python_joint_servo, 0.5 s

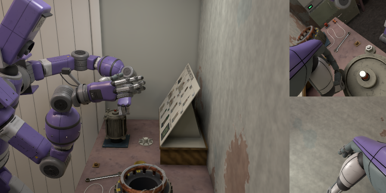R joints 60 -3 15 136 8 -70 79, 545 -237 490, 83 53 18, 52 -85 10, 96, tips 15 -12 123, 21 106 124, 4 106 125, -13 107 122. L joints 118 46 -104 78 132 -71 -81, 518 177 162, 1 1 -100, 22 97 1, 2, tips 18 -34 106, 18 -57 108, 7 -45 63, -10 -42 56. Torso joints 449. Base. Camera 525 -1099 747, 7 93 -35, 100 -8 0
right.servo_j([1.041, -0.050, 0.259, 2.369, 0.132, -1.219, 1.384])
right.gripper.move(0.096)
right.move_thumb(0.015, -0.012, 0.123)
right.move_index(0.021, 0.106, 0.124)
right.move_middle(0.004, 0.106, 0.125)
right.move_ring(-0.013, 0.107, 0.122)
left.servo_j([2.062, 0.802, -1.813, 1.362, 2.301, -1.235, -1.421])
left.gripper.move(0.002)
left.move_thumb(0.018, -0.034, 0.106)
left.move_index(0.018, -0.057, 0.108)
left.move_middle(0.007, -0.045, 0.063)
left.move_ring(-0.010, -0.042, 0.056)
torso.move(0.449)
base.move(0.000, 0.000, 0.000)

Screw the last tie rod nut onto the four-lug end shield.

right.servo_j([1.044, -0.050, 0.259, 2.370, 0.133, -1.222, 1.384])
left.servo_j([2.024, 0.439, -1.799, 0.951, 2.168, -1.881, -2.340])
left.gripper.move(0.000)
left.move_thumb(0.018, -0.041, 0.103)
left.move_index(0.020, -0.049, 0.104)
